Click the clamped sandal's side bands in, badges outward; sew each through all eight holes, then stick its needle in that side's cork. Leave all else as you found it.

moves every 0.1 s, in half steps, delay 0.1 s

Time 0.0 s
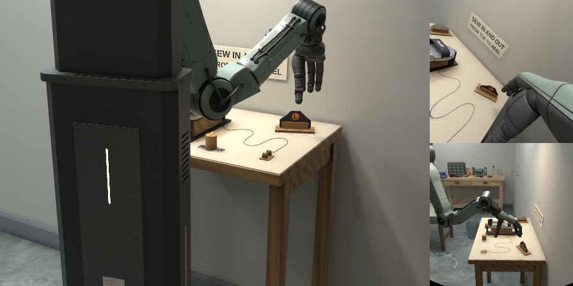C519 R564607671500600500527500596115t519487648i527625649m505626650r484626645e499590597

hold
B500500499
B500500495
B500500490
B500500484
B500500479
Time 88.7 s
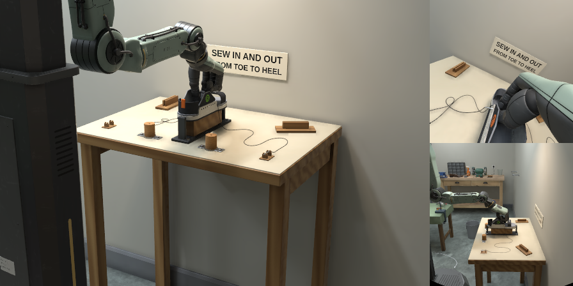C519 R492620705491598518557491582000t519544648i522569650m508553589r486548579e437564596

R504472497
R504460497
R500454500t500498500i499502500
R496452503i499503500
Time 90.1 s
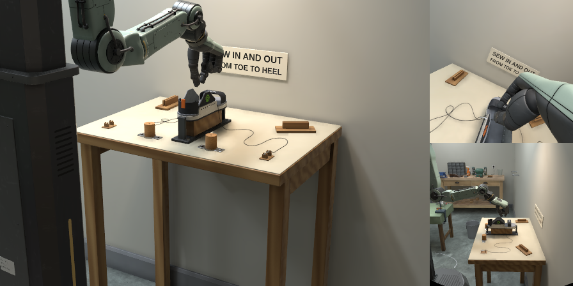C519 R491606705491598517558491581002t519541649i521572650m508553589r486548580e437564596

R460500515478516481500
R460502515478518481500
R464510516478516481500
R467522514478516481500
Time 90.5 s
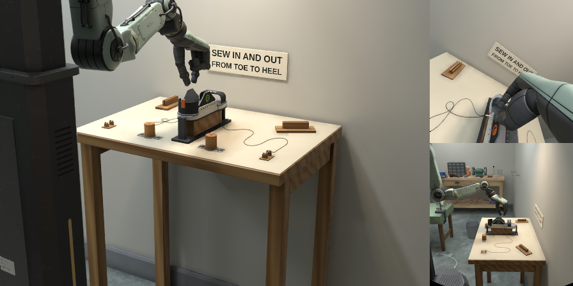C519 R483606708507600502566494575002t519541649i521572650m508553589r486548580e436564599

R474536511478516481500
R477550508478516481500
R482554508480514482500
R487552507484512487500
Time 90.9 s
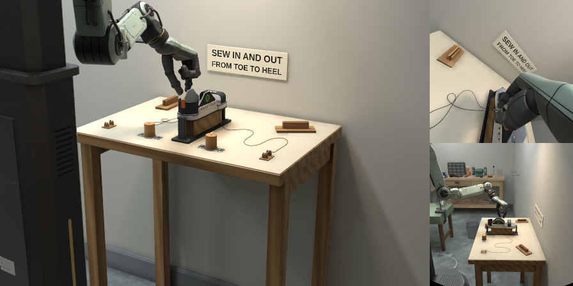C519 R478615709520597484574495567002t519541649i521572650m508553589r486548580e435562608

R495542502490508492500
R501528498
R504514497
hold
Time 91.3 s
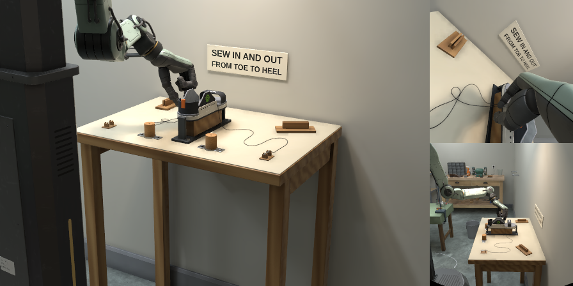C519 R478623709525594477577495563002t519541649i521572650m508553589r486548580e434561615

hold
hold
hold
hold
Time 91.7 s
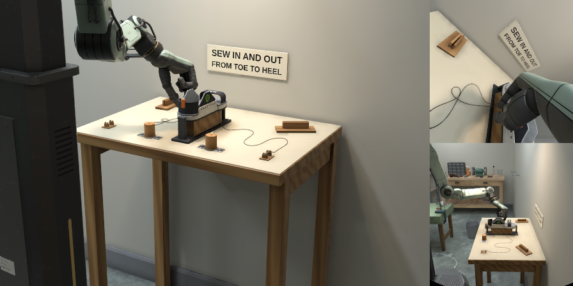C519 R478624709524594478577495563002t519541649i521572650m508553589r486548580e434561614

hold
R501498498
R504498497
R504500497
R502500496
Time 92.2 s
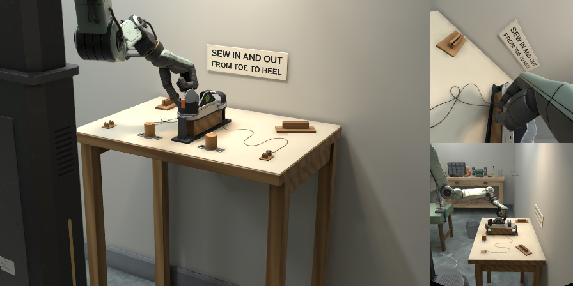C519 R478623709524594478577495563002t519541649i521572650m508553589r486548580e434561614

hold
hold
hold
hold
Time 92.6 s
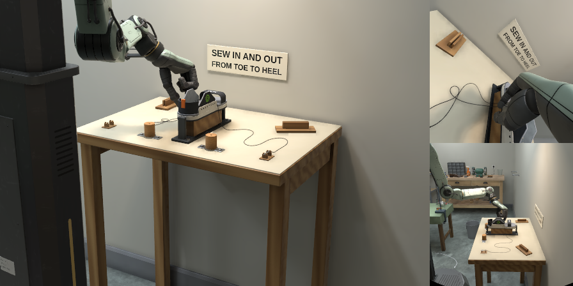C519 R478623709524594478577495563002t519541649i521572650m508553589r486548580e434561614

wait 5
R502500501
hold
hold
hold
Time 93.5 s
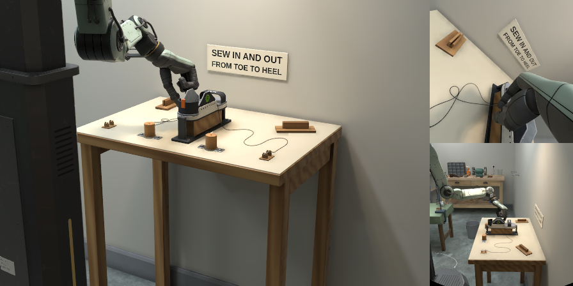C519 R479623709524594478577495563002t519541649i521572650m508553589r486548580e435561614

hold
hold
R498486504506496506500
R498470508512490511500t500502500i500498500
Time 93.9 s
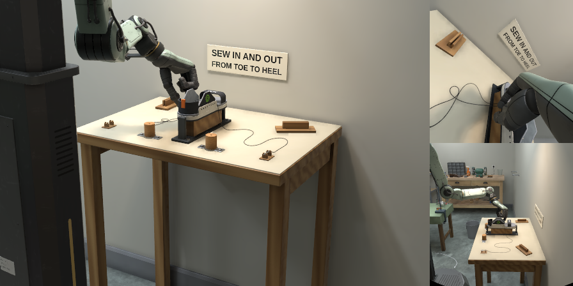C519 R479623709524594478577495563002t519541649i521572650m508553589r486548580e435561614

R505460507518486517500m500500499r500500499
R515456506522484519500m500499500r500500501
R523454499523482520500
R529452493523482520500m500500501r500500501
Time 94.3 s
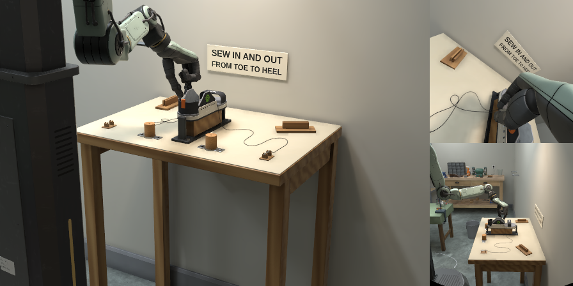C519 R479616711515599491571495570000t519543649i521570650m508553589r486548579e436562607

R535454483523482520500
R544460474523482520500
R552486467522484519500
R552514467517488514500
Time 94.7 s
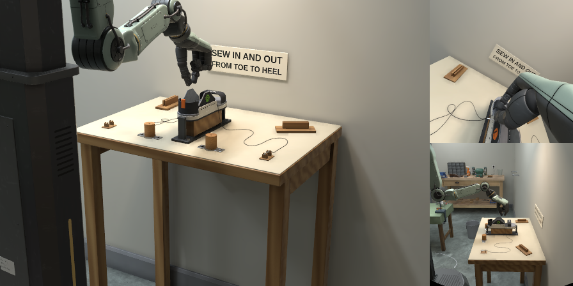C519 R486606708499599510561493579000t519543649i521570650m508552590r486548580e437564599

R533538482511494509500
R509550496
R495548502
R492538502
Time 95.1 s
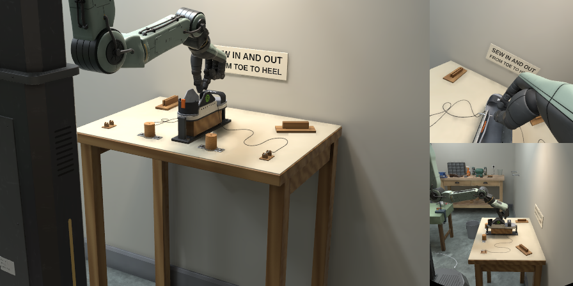C519 R494612705491598519557490581000t519543649i521570650m508552590r486548580e437564596

R492528502
R495522502
R497512501
hold
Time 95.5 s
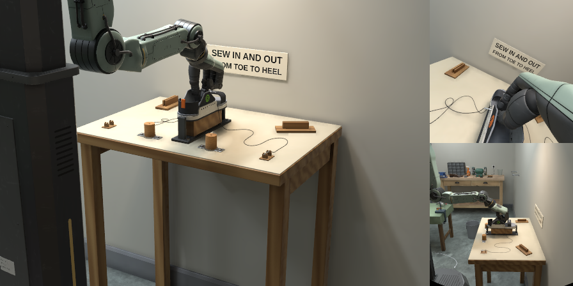C519 R492619705491598518557490581000t519543649i521570650m508552590r486548580e437564595

hold
hold
hold
hold
R501502503
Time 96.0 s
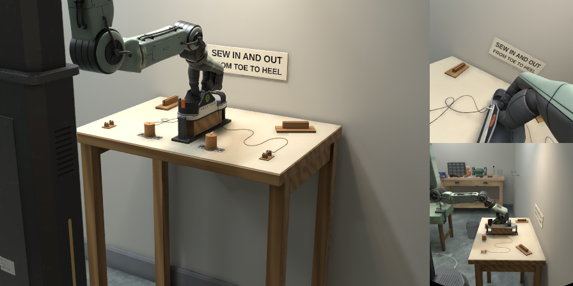C519 R492619705491598518557490581000t519543649i521570650m508552590r486548580e437564595

R500502504
R498502504
R500504500
Rt501500500
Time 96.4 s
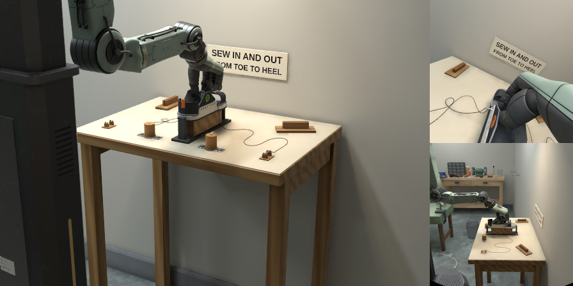C519 R492620706491598518557490581000t519543649i521570650m508552590r486548580e437564596

hold
hold
R500500500496498503500
R502500501493498505500
R502500501493498505500
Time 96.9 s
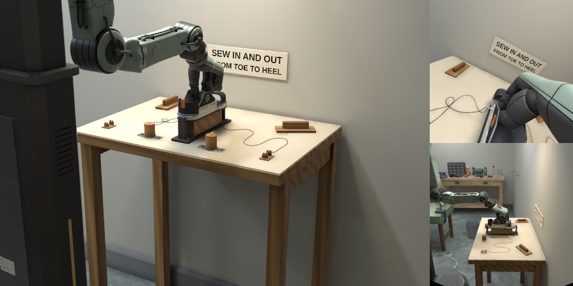C519 R492620705491598518557490581000t520544648i521570650m508552590r486548580e437564596

R502500501494498503500
R500500500496500503500
hold
hold
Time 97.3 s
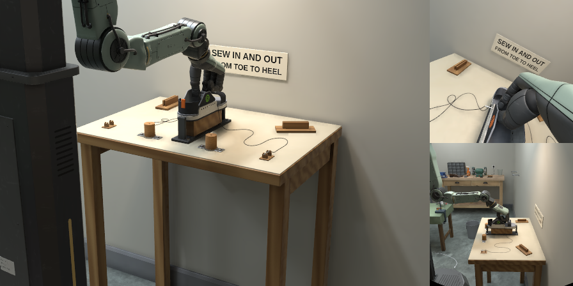C519 R492620705487598513557497582000t520543648i521569650m508552590r486548580e439563599

hold
hold
Rt500503500i501496500
Rt500504500i501495500
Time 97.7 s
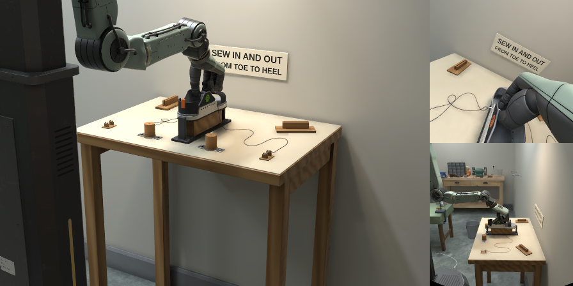C519 R492620705487598513557497582000t520543648i521569650m508552590r486548580e439563599

Rt500504500i501494500
Rt499504500i500495500
Rt500501500i500498500
Ri500497499m500500498r500500498
